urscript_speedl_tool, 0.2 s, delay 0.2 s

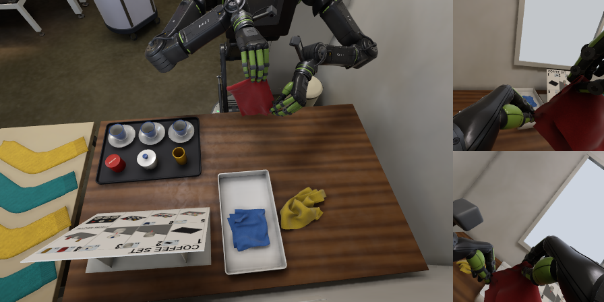R 105 446 468, 17 77 -62, 20 -64 -74, 0, tips 15 39 125, 21 54 126, 4 54 125, -13 53 122, -28 55 109. L 163 552 432, -71 63 -31, -19 25 95, 0, tips 13 -43 125, 22 -50 126, 5 -50 126, -13 -47 122, -27 -49 110. Base. Camera 802, 1 90 44, 100 -1 0

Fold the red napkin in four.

speedl(in_tool([-0.023, -0.011, 0.016, 0.06, 0.06, -0.01]), a=5) # right
rq_move(198) # right
set_thumb([-0.001, -0.014, 0.000]) # right
set_index([0.000, 0.000, 0.000]) # right
set_middle([-0.001, 0.015, 0.000]) # right
set_ring([0.000, 0.020, -0.002]) # right
set_little([0.002, 0.015, 0.000]) # right
speedl(in_tool([0.003, -0.001, -0.016, 0.01, -0.05, 0.03]), a=5) # left
rq_move(254) # left
set_thumb([0.000, 0.000, 0.000]) # left
set_index([0.000, 0.000, 0.000]) # left
set_middle([0.000, 0.000, 0.000]) # left
set_ring([0.000, 0.000, 0.000]) # left
set_little([0.000, 0.000, 0.000]) # left
set_base([0.000, 0.000, 0.00])
